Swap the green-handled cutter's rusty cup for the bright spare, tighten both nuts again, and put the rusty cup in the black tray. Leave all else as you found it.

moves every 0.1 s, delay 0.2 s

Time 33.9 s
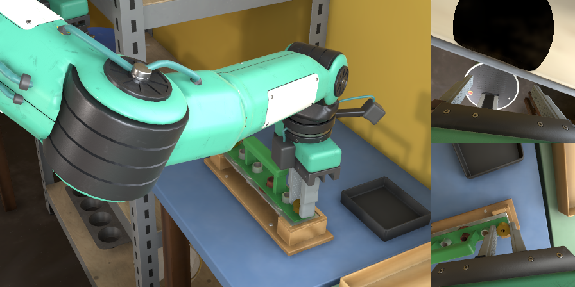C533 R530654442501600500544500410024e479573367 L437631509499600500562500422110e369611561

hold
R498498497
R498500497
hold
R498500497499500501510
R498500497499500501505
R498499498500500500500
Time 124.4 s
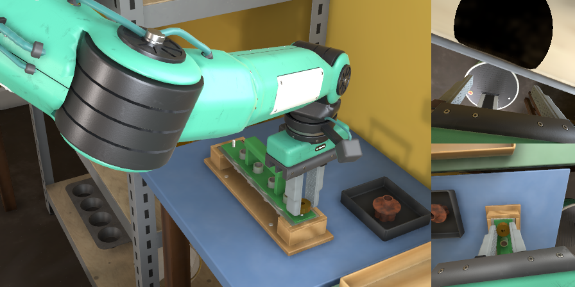C533 R531654442500600500408500462024e481567368 L436631509499600500562500422110e368611561

R499500501500562500500
R499500501501562500500
R499500501501562500500
R499500501501562500500
R499500501501561500500
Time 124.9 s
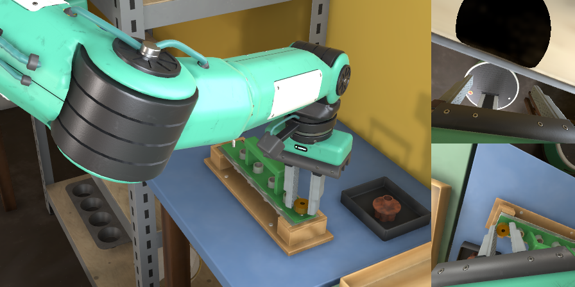C533 R531654442500600500426500567024e480570368 L436631509499600500562500422110e368611561

R500500501501562500500e499505502
R500500501501561500500
R500500501501562500500
R500500501501563500500
R500500501501562500500
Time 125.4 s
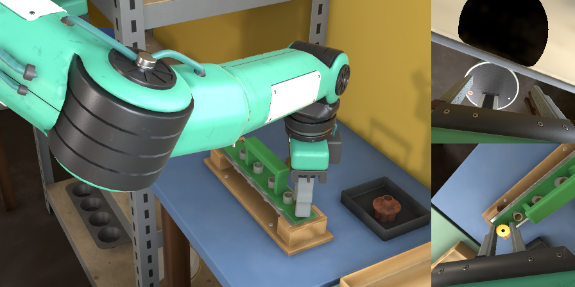C533 R531654442500600500527500596024e479572368 L436631509499600500562500422110e368611561

R500500501501561499500
R500500501501561499500
R499500501501558499500
R499500501501537499500
R499500501501514500510
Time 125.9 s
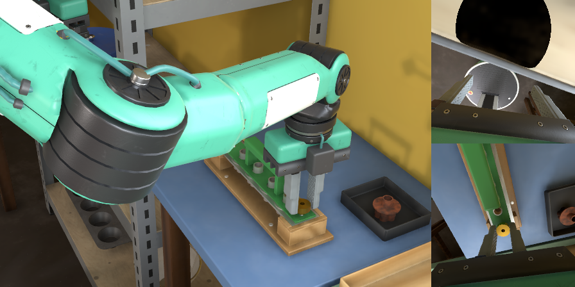C533 R531654442500600500598500518024e478575368 L436631509499600500562500422110e368611561

R499500501500503500505
hold
R499498500500500499500
R499498499500496499500
R499498499500475499500
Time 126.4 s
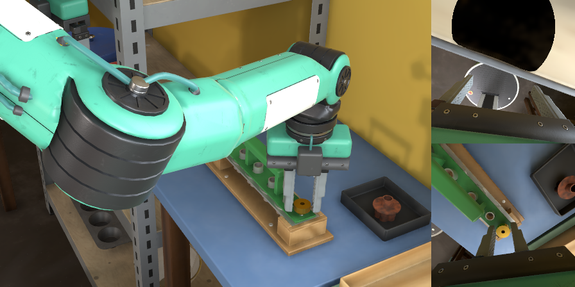C533 R531655443500600500600500496029e478576368 L437631509499600500562500422110e368611561

R499497500500453500500
R499497500500442500500e505492502
R499498500500439500500
R498499500500438499500
R498499500500439499500
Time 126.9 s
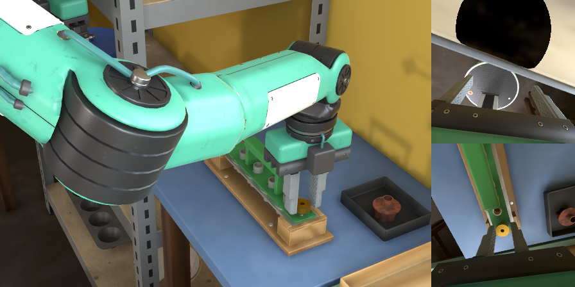C533 R531654442500600500580500559029e479573368 L437631509499600500562500422110e368611561

R499498500499438499500
R499498500499439500500
R498499500500440500500
R499499500500439500500
R499499500500439499500
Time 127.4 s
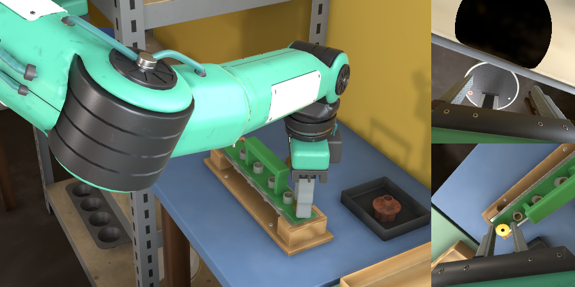C533 R531654443500600500482500598029e480571368 L436631509499600500562500422110e368611561

R499498500500438499500
R499498500500438500500
R499498500499439500500e504494503
R498499500499439499500
R499499500500439499500
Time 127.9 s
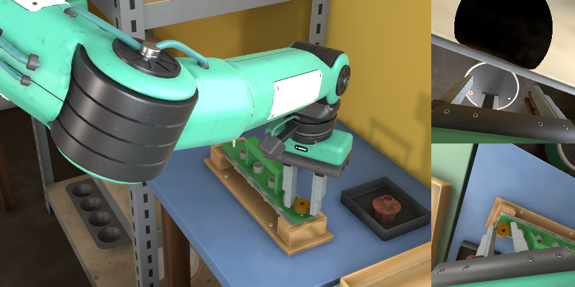C533 R531654443500600500404500526029e481568368 L436631509499600500562500422110e368611561

R498499500500439500500
R499498500500438500500
R499498500500438500500
R499499500499439500500
R499499500499440499500
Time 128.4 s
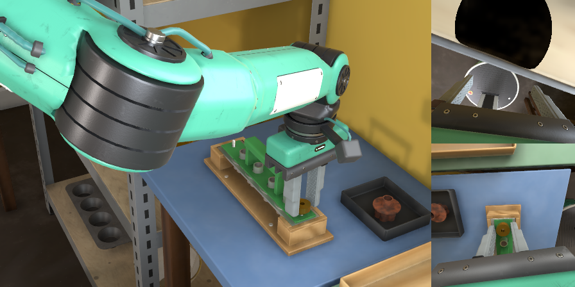C533 R531654443500600501435501424029e482566368 L436631509499600500562500422110e368611561

R499499500500439499500
R498499500500439500500
R498499500499443500500
R499498500499463500500
R499498500500487500488
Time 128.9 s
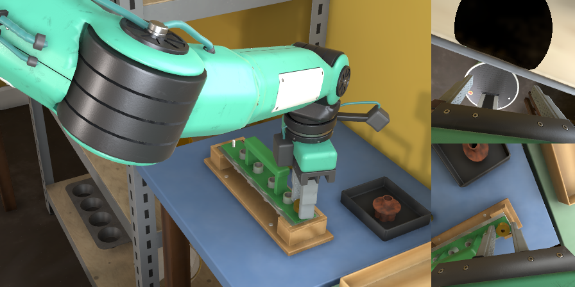C533 R531654443500600500538500408029e482565368 L436631509499600500562500422110e368611561

hold
R499499500500500499500
hold
hold
R499499500500500500490
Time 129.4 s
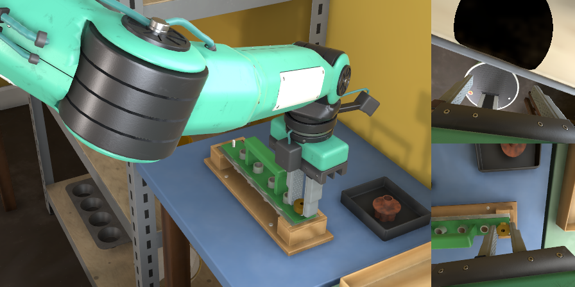C533 R531654443500600500558500418024e483565368 L436631509499600500562500422110e368611561

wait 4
R499499499
hold
hold
hold
R498499499500525500500
R498499500500550500500e501501502
R498499500500561500500
R498499500500561500500
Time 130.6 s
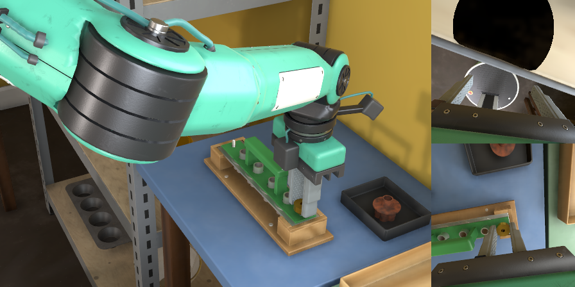C533 R531654443500600500526500404024e482565368 L436631509499600500562500422110e368611561

R498499500501560501500
R498499500501561500500
R498499500501561500500
R498499500501562500500
R499499500500561500500
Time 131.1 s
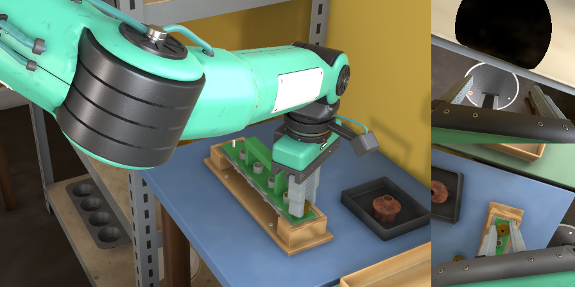C533 R531654442500600500425500434024e482566368 L437631509499600500562500422110e368611561

R499499500500561500500
R499499500501561500500
R499499500501561500500
R499499500500561500500
R499499501500561500500
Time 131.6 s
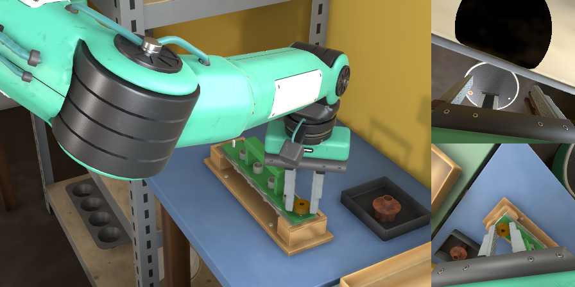C533 R531654442500600500408500539024e481569368 L436631509499600500562500422110e368611561

R499499501500561500500
R499499501501562500500
R499499500501561500500
R499499500501561500500e500503502
R499499500501562500500
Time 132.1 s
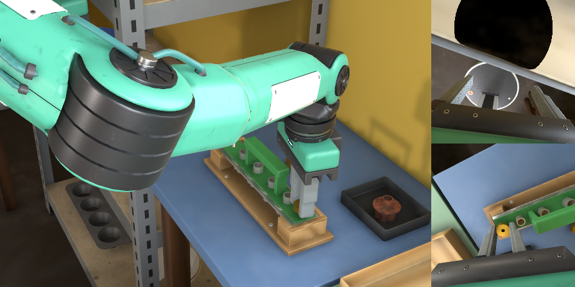C533 R531654442500600500494500600024e480571368 L436631509499600500562500422110e368611561

R499499501501561500500
R499499501501560500500
R499499501501561500500
R499499501501562500500
R499499501501557500500
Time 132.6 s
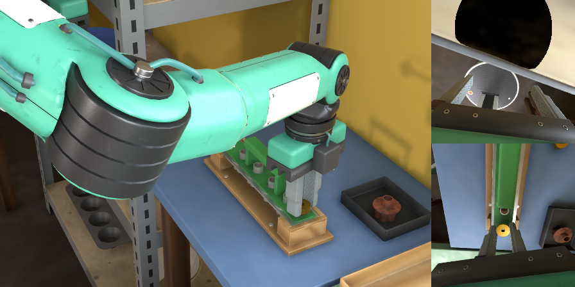C533 R531654442500600500587500549024e479574368 L436631509499600500562500422110e368611561

R499499501501537500500
R499499500501514500510
R499498500500502499505
R499498500500500499500
hold
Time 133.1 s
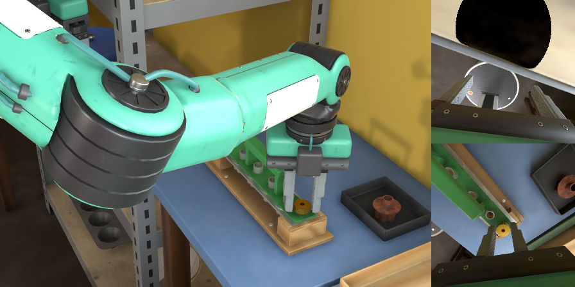C533 R531654442500600500600500496029e478575368 L437631509499600500562500422110e368611561

R498499500500496500500
R498499500500475500500
R499499500500453500500
R499498500500441500500
R498499500500439500500
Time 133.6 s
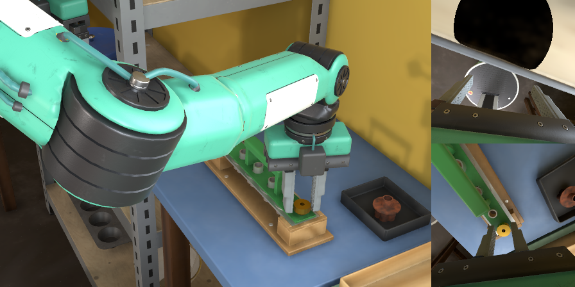C533 R531654442500600500595500530029e478574368 L436631509499600500562500422110e368611561

R499498500500439499500
R499499500500439499500
R499499500499439499500
R499499500499440500500e504493503
R499498500500439500500
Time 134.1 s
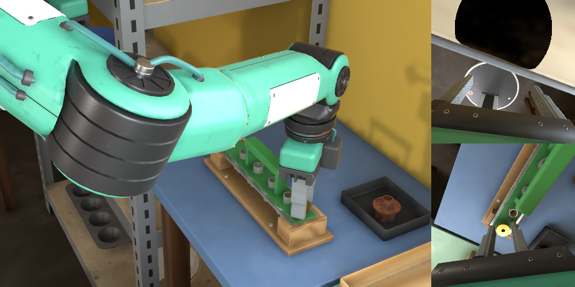C533 R531655442500600500515500599029e479572368 L436631509499600500562500422110e368611561

R499498500500439500500
R498499499500438499500
R499499500500438499500
R499498500500439500500
R498499500499440500500
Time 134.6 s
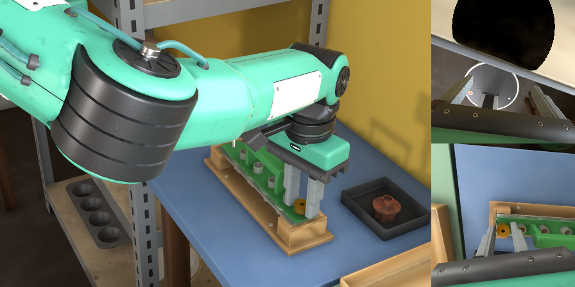C533 R531654442500600500417500556029e481569368 L436631509499600500562500422110e368611561

R498499500500439500500
R499498500500438500500
R499498500500439499500
R499499500500439499500
R498499500499439500500
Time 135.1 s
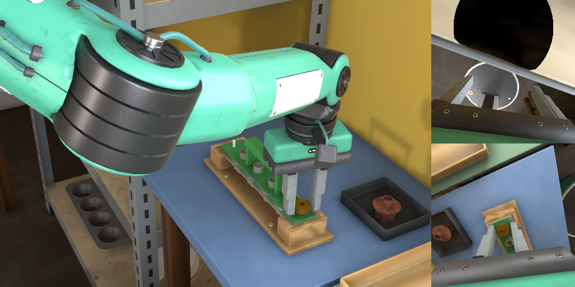C533 R531654442500600500413500451029e481567368 L436631509499600500562500422110e368611561

R499498500499439500500
R499498500500439500500
R499499500500439500500e503495502
R499499500500440499500
R499499500500443499500
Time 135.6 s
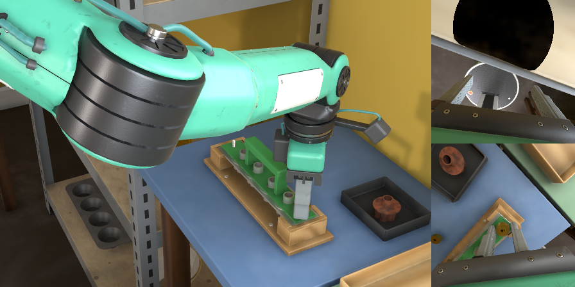C533 R531654442500600500506500400029e482565368 L436631509499600500562500422110e368611561

R498498500500464500500
R499498500499487500488
hold
R499499500500500500500
R499499500
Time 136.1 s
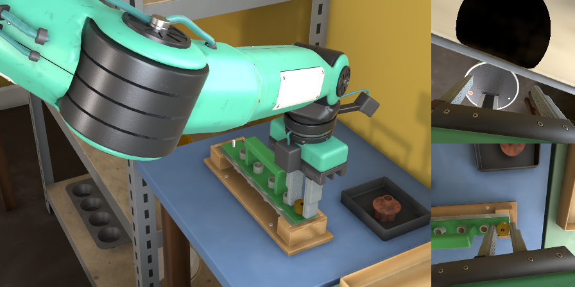C533 R531654442500600500557500418023e483564369 L436631509499600500562500422110e368611561

hold
R499499500500500500491
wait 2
R499499500500525500500
R499499500500550500500
R499499500500560500500
R499499500500560500500
R499499500501560500500
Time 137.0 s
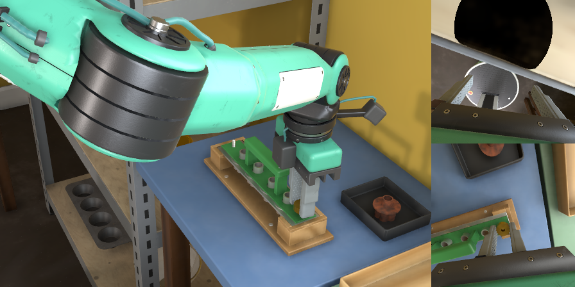C533 R531654443500600500514500401023e482565368 L436631509499600500562500422110e368611561

R499499500501562500500
R499499500500562500500
R499499500500561500500
R499499500500560500500
R499499500500561500500
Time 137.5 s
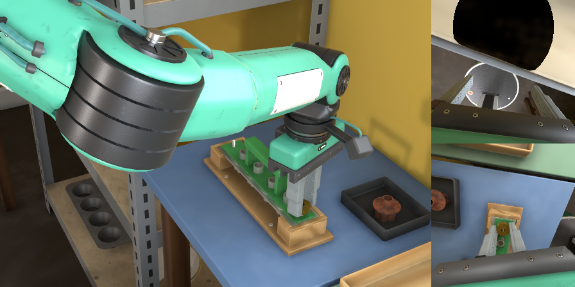C533 R531654443500600500417500444023e481567368 L436631509499600500562500422110e368611561

R498499499500561500500e500502501
R498499499500561500500
R498499500500562500500
R498499500500561500500
R498499500500562500500
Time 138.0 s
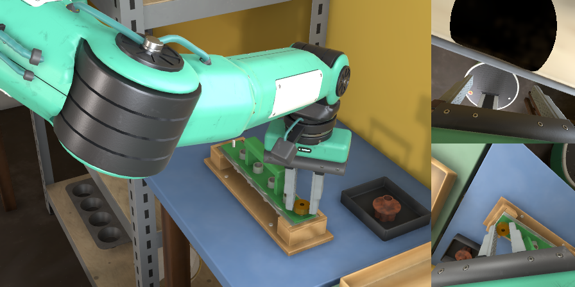C533 R531654443500600500413500549023e481569368 L436631509499600500562500422110e368611561

R498499500501561500500
R499499501501561500500
R499498501501561500500
R499498501500561500500
R499498501501561500500
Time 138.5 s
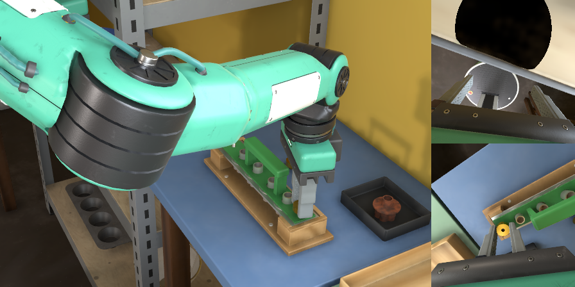C533 R531655442500600500507500600023e480571368 L436631509499600500562500422110e368611561

R498499500501562500500
R498498500501560500500
R498499501500560500500
R499498501500558500500
R499498501501537500500
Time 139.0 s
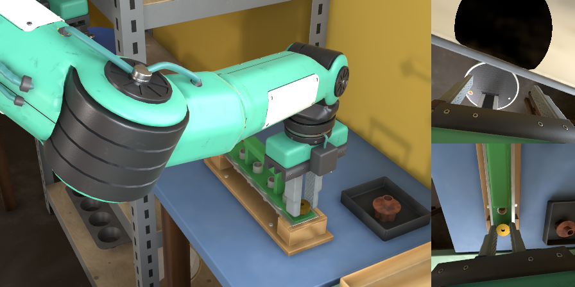C533 R531655442500600500592500539023e478575368 L436631509499600500562500422110e368611561

R499498500501514500510
R499498500500502500506
R499499500500496500500
R499499500500475500500
R499499500500453500500
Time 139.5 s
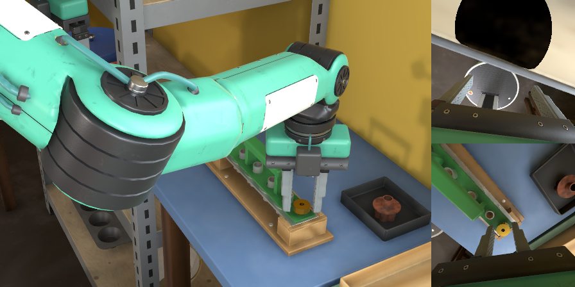C533 R531654442500600500600500496028e478576368 L436631509499600500562500422110e368611561

R499498500500441499500e505492502
R498499499500439499500
R499498500499438500500
R498499500499439500500
R499498501500438500500
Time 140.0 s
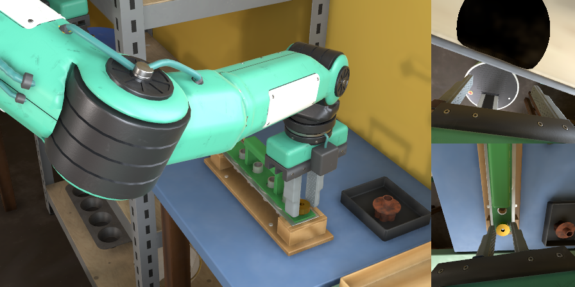C533 R531655442500600500566500575028e479572368 L436631509499600500562500422110e368611561

R499499500500440500500
R499499500500439499500
R499499499500439499500
R498498499500439500500
R499498500500440500500
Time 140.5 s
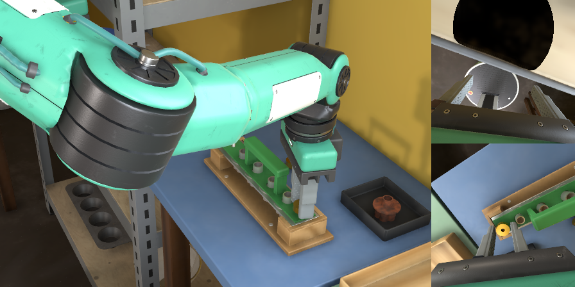C533 R531655443500600500460500592028e480570368 L436631509499600500562500422110e368611561

R499499500500439499500
R499499500500439499500
R498499500499439500500e504494503
R499498500499439500500
R499498500500439500500
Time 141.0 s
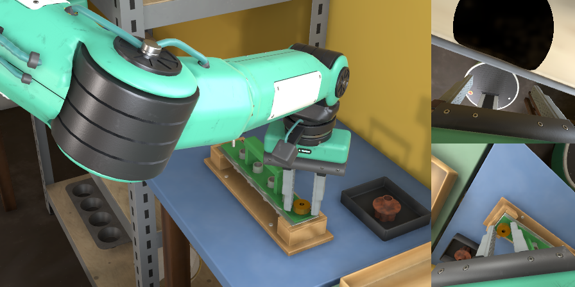C533 R531655442500600500400500505028e481568368 L436631509499600500562500422110e368611561

R499499500500439500500
R498499500500440500500
R498498500500439499500
R499498500500438499500
R499499500499439500500
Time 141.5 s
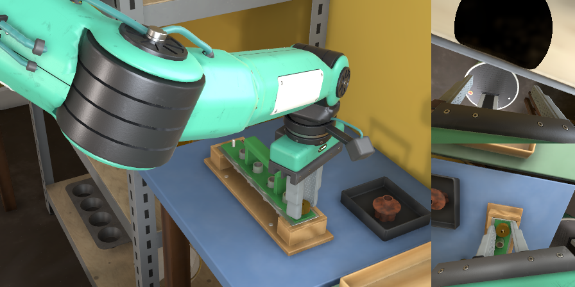C533 R531655442500600500452500412028e482566368 L436631509499600500562500422110e368611561

R499499500499439500500
R499499500500443499500
R499498500500463499500
R498498500500486500489
hold
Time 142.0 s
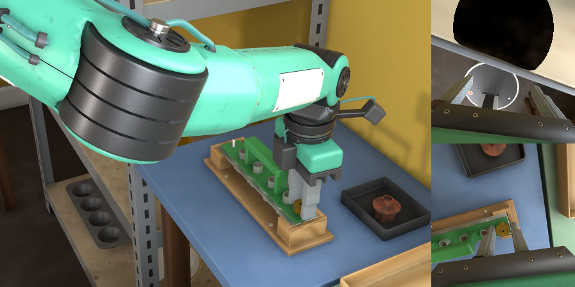C533 R531655442500600501553500415028e482564368 L437631509499600500562500422110e368611561

R499499500
hold
hold
R499499500500500500492
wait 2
R499499500500525500500
R499499501500550500500
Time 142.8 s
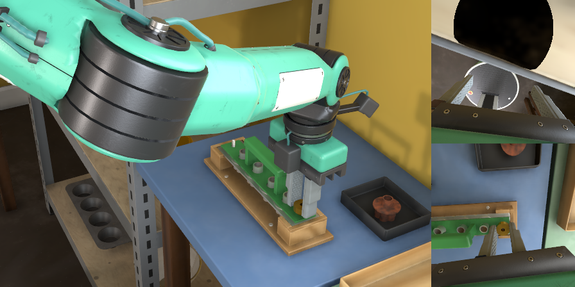C533 R530655442500600500557500418023e483564368 L436631509499600500562500422110e368611561

R499499501500561500500e501502503
R499499500500560500500
R500499500500561500500
R499499500500561500500
R499499500500562500500
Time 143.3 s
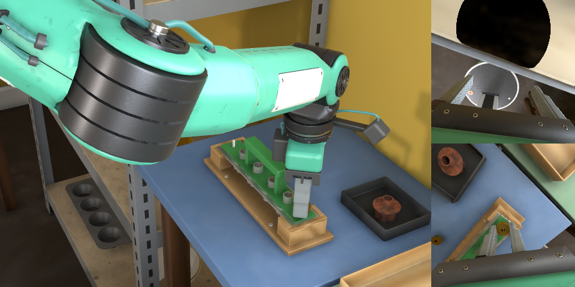C533 R531655443500600500461500408023e482565368 L436631509499600500562500422110e368611561

R499499500500562500500
R499499500501561500500
R499499500501560500500
R499499500500562500500
R499499500500562500500
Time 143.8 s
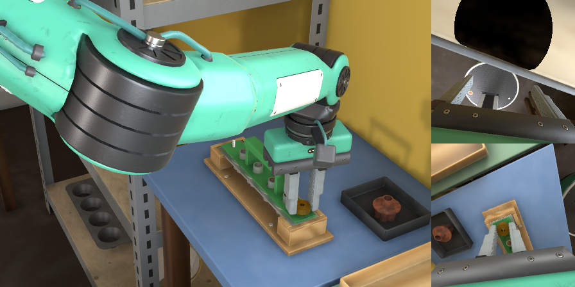C533 R531655443500600500400500495023e481568368 L436631509499600500562500422110e368611561

R498499500500561500500
R498499500500561500500
R498499500501561500500
R499499501501560500500
R499499501501561500500
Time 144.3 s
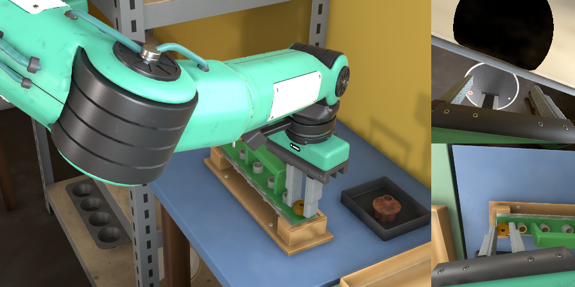C533 R531655442500600500452500588023e480570368 L437631509499600500562500422110e368611561

R499499501501562500500
R498498501501561500500
R498499501501561500500e499504502
R499499501501561500500
R499499501501561500500
